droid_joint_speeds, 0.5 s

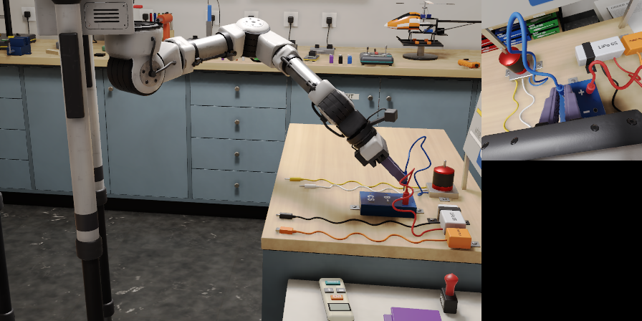R joints -37 99 108 110 -46 -50 -78, 839 -170 76, 67 -22 -71, -31 -95 0, 10. Torso joints 670. Camera 235 -1492 582, 16 94 -32, 99 -17 1

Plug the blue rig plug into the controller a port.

[0.00, 0.00, 0.01, 0.00, 0.01, 0.01, -0.01, 1.00, 0.002]
